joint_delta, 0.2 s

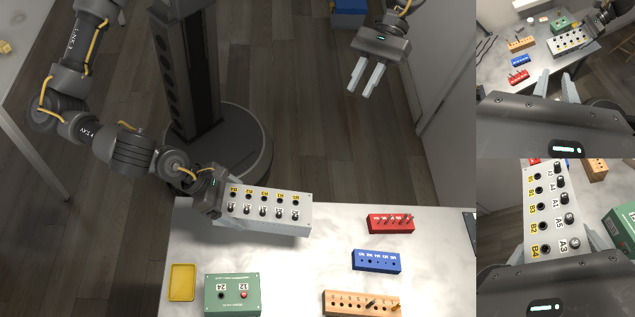R joints 21 53 -18 101 -54 -15 -127, 576 -363 87, 61 43 -66, 64 -76 9, 90. L joints 80 17 -64 86 -61 -2 -116, 612 -53 290, 20 -75 -63, -98 -11 -18, 26. Torso joints 758. Camera 868 -644 898, -41 38 -83, 68 74 0

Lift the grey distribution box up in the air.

R562482465550473428492490 L546431458444469439535500
